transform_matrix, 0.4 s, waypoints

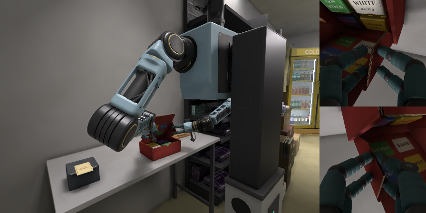R 412 -100 131, 85 44 -27, -41 90 17, 0, tips 18 -7 131, 19 8 132, -19 9 131, -19 -6 131. L 411 98 151, 68 -47 -57, 33 88 -33, 13, tips 19 14 130, 19 -15 131, -19 -15 131, -19 15 131. Base. Camera -292 536 398, 80 -59 -11, -60 -80 -3
right matrix: -0.319 -0.411 0.854 0.412 0.032 0.896 0.443 -0.100 -0.947 0.169 -0.273 0.131; gripper: 0.000; thumb: 0.018 -0.007 0.131; index: 0.019 0.008 0.132; middle: -0.019 0.009 0.131; ring: -0.019 -0.006 0.131
left matrix: -0.655 0.333 0.678 0.411 -0.035 0.884 -0.467 0.098 -0.755 -0.330 -0.567 0.151; gripper: 0.013; thumb: 0.019 0.014 0.130; index: 0.019 -0.015 0.131; middle: -0.019 -0.015 0.131; ring: -0.019 0.015 0.131
base: 0.000 0.000 0.000

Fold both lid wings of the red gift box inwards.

right matrix: -0.315 -0.414 0.854 0.413 0.031 0.895 0.445 -0.100 -0.948 0.167 -0.269 0.130; thumb: 0.018 0.001 0.128; index: 0.019 -0.009 0.124; middle: -0.019 -0.008 0.122; ring: -0.019 0.003 0.127
left matrix: -0.523 0.390 0.758 0.387 -0.030 0.880 -0.473 0.099 -0.852 -0.270 -0.449 0.162; gripper: 0.014; thumb: 0.019 0.015 0.131; index: 0.019 -0.014 0.131; middle: -0.019 -0.014 0.131; ring: -0.019 0.015 0.130
